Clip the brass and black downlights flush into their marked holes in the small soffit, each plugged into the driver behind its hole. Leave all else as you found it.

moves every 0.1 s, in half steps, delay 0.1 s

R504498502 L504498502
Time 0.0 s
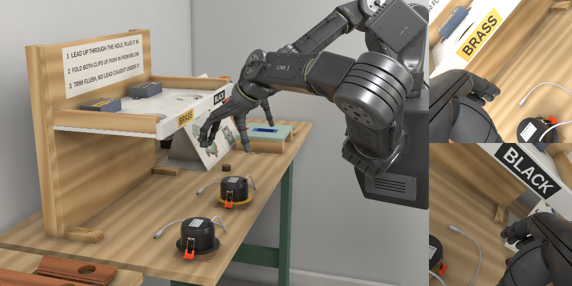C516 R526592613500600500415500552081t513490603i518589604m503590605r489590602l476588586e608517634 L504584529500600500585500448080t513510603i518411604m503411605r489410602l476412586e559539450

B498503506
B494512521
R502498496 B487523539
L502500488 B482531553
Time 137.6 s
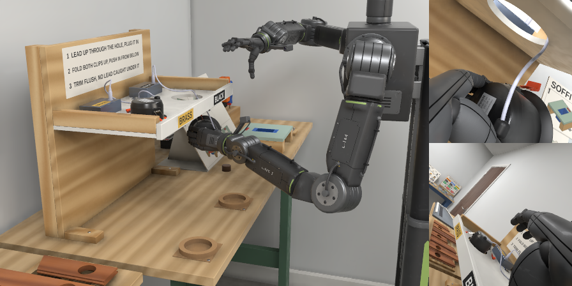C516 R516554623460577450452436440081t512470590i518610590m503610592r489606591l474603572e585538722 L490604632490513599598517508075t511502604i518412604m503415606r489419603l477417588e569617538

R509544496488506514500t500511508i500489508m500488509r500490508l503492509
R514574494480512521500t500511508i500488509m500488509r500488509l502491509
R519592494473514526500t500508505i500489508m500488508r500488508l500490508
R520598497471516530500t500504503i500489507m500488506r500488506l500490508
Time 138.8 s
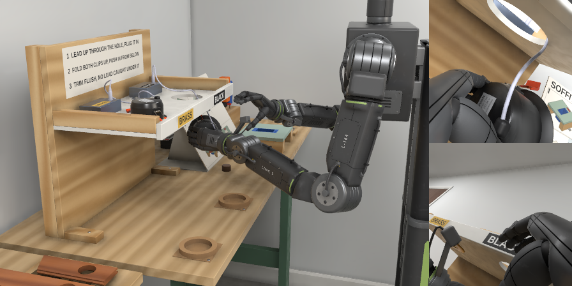C516 R519591625424533444473406481075t512494604i517581606m503581605r489582602l477582589e621608691 L491604632490513599598517508075t513502604i517412603m503416606r489419603l477417588e569617538

R448544581477546492500
R438530592478548486500
R434522594479548484500 Lt500468499i499513503m502517500r501504501
R450512573484538487500
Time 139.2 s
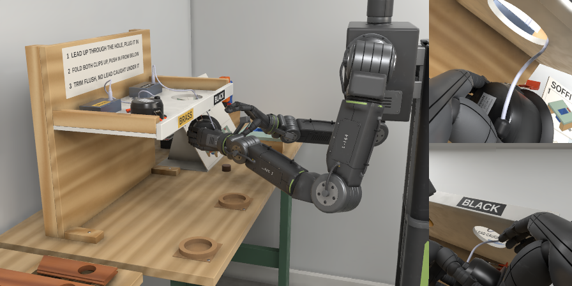C516 R511600637413529459468405501072t512497604i518582606m503581605r489582602l477582589e627615673 L490604632490513599598517508075t513502604i517412603m503416606r489419603l477417588e569617538

R470506543
R489500517497512496500
hold
hold
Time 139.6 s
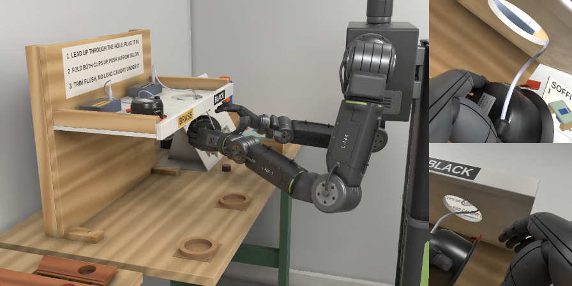C516 R504602647409532472464408512072t512497604i518582606m503581605r489582602l477582589e625617666 L490604632490513599598517508075t513502604i517412603m503416606r489419603l477417588e569617538

hold
Lt499468499i500513503
hold
R500498500
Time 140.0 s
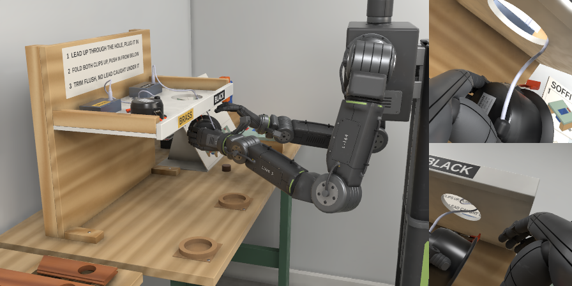C516 R504602647409532473464408513072t512497604i518582606m503581605r489582602l477582589e625618665 L490604632490513599598517508075t513502604i517412603m503416606r489419603l477417588e569617538

hold
hold
R502498501
hold
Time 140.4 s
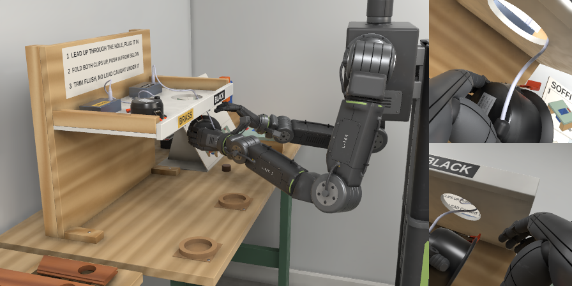C516 R504601648409532473464408513072t512497604i518582606m503581605r489582602l477582589e625618665 L490604632490513599598517508075t512502604i518412603m503415606r489419603l477417588e569617538

hold
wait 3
Re498498517
hold
R503498499e496494529
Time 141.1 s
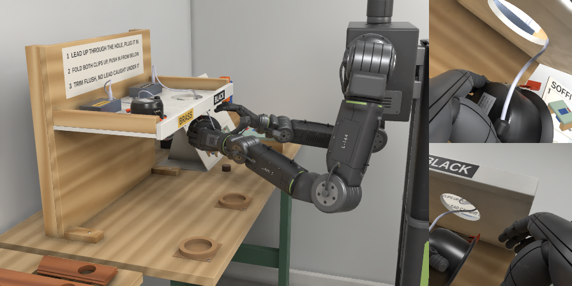C516 R504601648409532473464408513072t512497604i518582606m503581605r489582602l477582589e625618665 L490604632490513599598517508075t512502604i518412603m503415606r489419603l477417588e569617538

Re497494528
Re495492531
Re495492531
Re493490535
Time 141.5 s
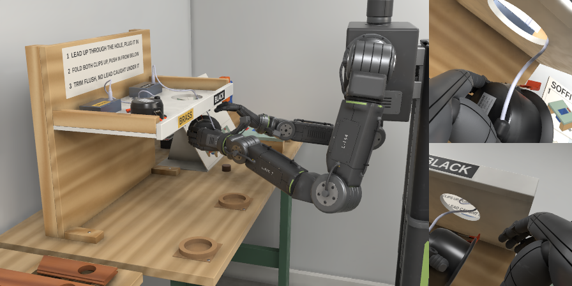C516 R504601648409532473464408513072t512497604i518582606m503581605r489582602l477582589e624617670 L490604632490513599598517508075t512502604i518412603m503415606r489419603l477417588e569617538

Re491488543
Re487484554
R501498498e481476569
R501498498t500501500i500499500m500499500r500499500l500499501e473468581
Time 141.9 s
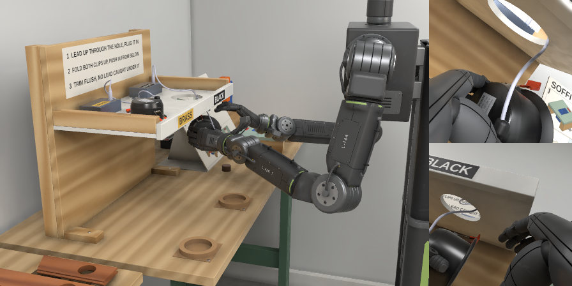C516 R504601648409532473464408513072t512497604i518582606m503581605r489582602l477582589e623615676 L490604632490513599598517508075t512502604i518412603m503415606r489419603l477417588e569617538

R501500485503510499500i500498500e481490528
R500502466507524499500r500499500e497520451 Lt501468499m500518500
R498502452512534499500e506542386
R496500444512538499500
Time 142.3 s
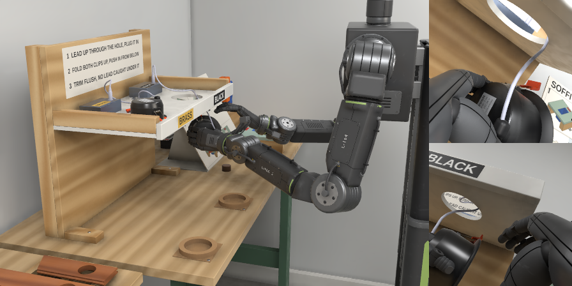C516 R503601645407532480465407514069t513498604i517580606m503580605r489581602l477581589e620613682 L490605632490513599598517508075t512502604i518412603m503415606r489419603l477417588e569617538

R489502451512534499500
R483504464509526500500e479516428
R476508476504516500500e468508470
R473508488502508501500e462502498
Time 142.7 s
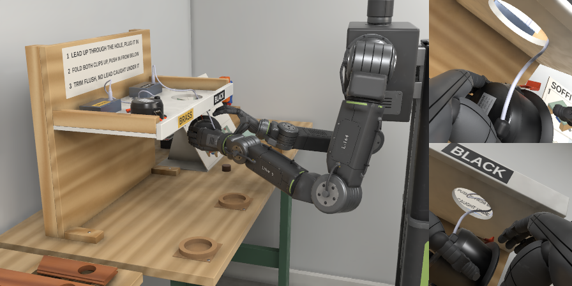C516 R501602638406533499467407514069t513498604i517580606m503580605r489581602l477581589e620619663 L490604632490513599598517508075t512502604i518412603m503416606r489419603l477417588e569617538

R473510495502502501500e465500506
R477508497504500500500e470500509
R479506498506498501500
R481506497
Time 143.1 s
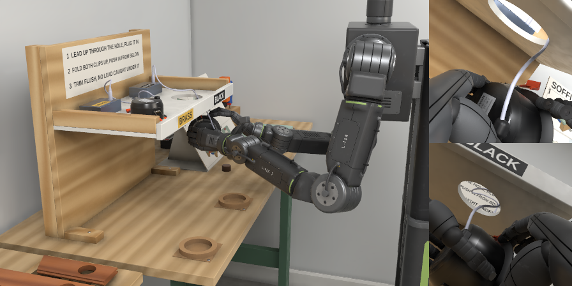C516 R496604637405533501468406513070t514498604i518580606m503581605r489581602l477581589e615619663 L490604632490513599598517508075t512502604i517412603m503415606r489419603l477417588e569617538

R483504498504498500500
R483506498t498501501
R483506498i500499500m501499500 L504496500500500500500
R483506498t497502501
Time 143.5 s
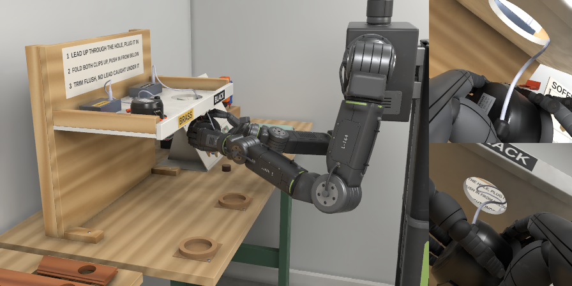C516 R493605637405532501468406511072t514497604i518582605m503581605r489581602l477581589e611619664 L490605632490513599598517508075t512502604i517412603m503415606r489419603l477417588e569617538

R489504499t497501500i500499500r500499500l500501499
R494502499t498506501i500496501m501497501r500494500l500497501
Rt499507501l500496502
hold
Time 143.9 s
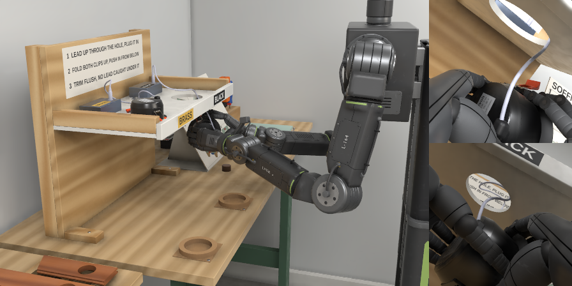C516 R491605636405532501468406511072t514497605i518582605m502582605r490577602l477580590e609619664 L490604632489513599598517508075t512502604i517412603m503415606r489419603l477417588e570617539

Rr500499500
Ri499495501
R498500499500500500500t499503500i499497500m501498500
R495502497498502499500t500501500i500499500m500499500l500501500e489498503
R492502498496502500500t500499500i500501500m500501500r500501500e483498507
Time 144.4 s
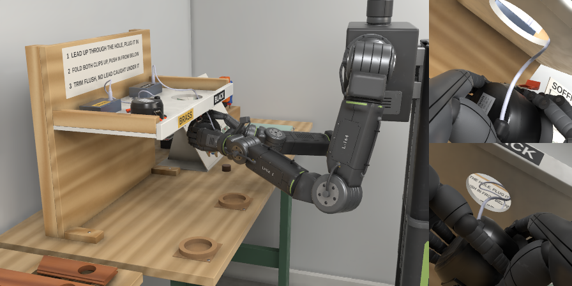C516 R491605636405532501468406512072t514497605i518582605m502582605r490575602l477577591e609619664 L490604632489513599598517508075t512501604i517412603m502415606r489419603l477417588e570617539

R490502497t500498500i500502500m500502500r500502500l500502499e480496512
R492502498t500498500i500502500m501503500r500503500l500503499e483496511
R495502497502502501500t500498500i500503500m501503500r500503500l500504498e486498504
R497502496503504499500t499492498i500507498m501508499r500510500l499510495e491500495
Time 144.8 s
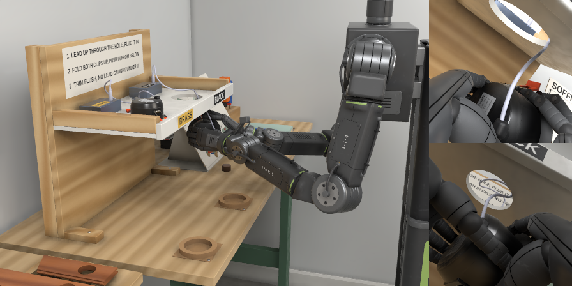C516 R490606636405533501468406514077t515495605i518585605m501584605r489578602l477578591e607618665 L490604632489513599598517508075t511501604i518412603m502415606r489418603l477417588e569617538

R498502495503506499500t498485493i500514494m502514495r500518496l499514492
R497502494503506499500t502478488i500520489m503519491r500517495l499517489 Lt503469499i499513503m502519499
R498500492503506499500t499478486i500520488m503515491r500512495
R500498491503506499500t497483487i500516489m501506496r500508496l500507494
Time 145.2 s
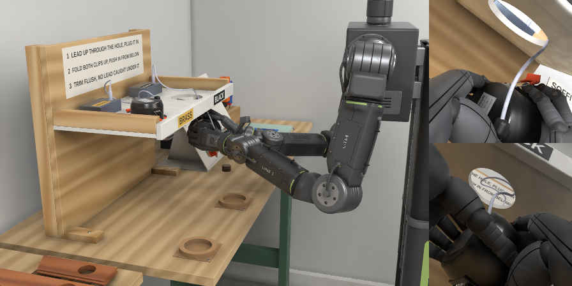C516 R489606636406533505468406514081t513481599i517597599m504602599r489596598l477593582e606618664 L490604632489513599598517508075t513502604i517412603m503415606r489419603l477417588e569617538

R503498490503506499500t498490491i501508494m500498500l500504497
R504496488t502498499i501501500m499498501
R505496487503504499500t504500501i501498501
R505496482503504499500t504501502i502498502
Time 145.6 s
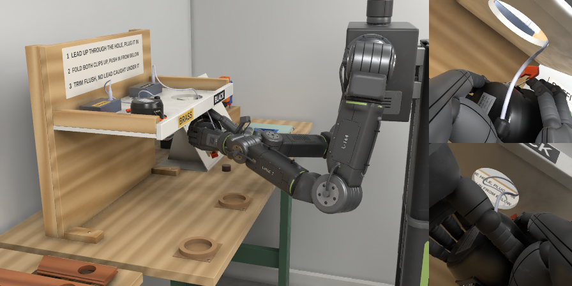C516 R489606635406533508468406513081t509472592i516603595m504603597r489602595l476598578e605619661 L490604631490513599598517508075t514502604i517412603m503416606r489419603l477417588e569617538

R504496480
R504496475502502501500
R503494472502504501500
R504494471t504501500i503501500m500499500
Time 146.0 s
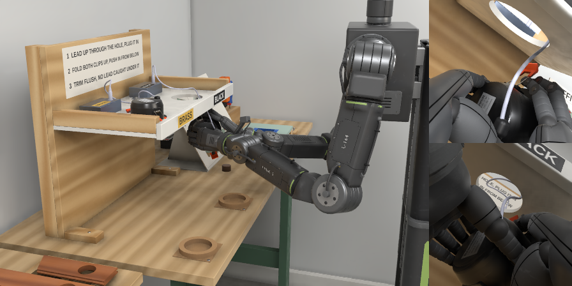C516 R489606632406533510468406513081t508473593i514600597m503604597r489602595l476598577e605619659 L490604631490513599598517508075t514502604i517412603m503416606r489419603l477417588e569617538

R504494471
R504494471 Lt499468499m501518500
R504494471500498500500
R504492471500494500500
